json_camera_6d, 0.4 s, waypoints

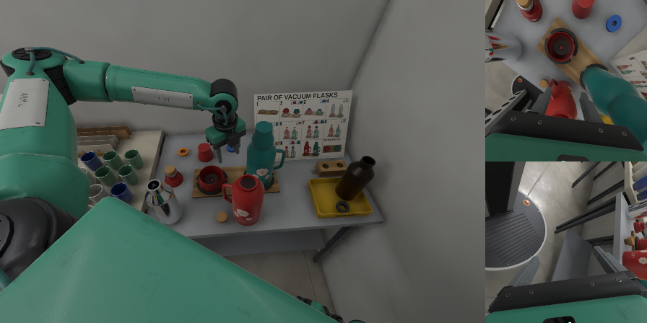R 129 442 596, -68 21 71, -44 -89 -15, 110. L -48 -23 665, 0 64 76, 81 -45 38, 57. Base. Head 27 50. Camera 736, 0 -64 -77
{"right": {"position": [0.129, 0.442, 0.596], "rotation": [-0.594, 0.410, -0.692, -0.435, -0.887, -0.152], "gripper": 0.110}, "left": {"position": [-0.048, -0.023, 0.665], "rotation": [-0.586, -0.620, 0.521, 0.810, -0.448, 0.378], "gripper": 0.057}, "base": [0.000, 0.000, 0.000], "head": [0.470, 0.872]}

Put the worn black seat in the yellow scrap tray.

{"right": {"position": [0.129, 0.443, 0.596], "rotation": [-0.594, 0.411, -0.691, -0.435, -0.887, -0.153], "gripper": 0.110}, "left": {"position": [-0.121, -0.001, 0.757], "rotation": [-0.608, -0.611, 0.507, 0.794, -0.464, 0.393], "gripper": 0.057}, "base": [0.000, 0.000, 0.001], "head": [0.469, 0.872]}
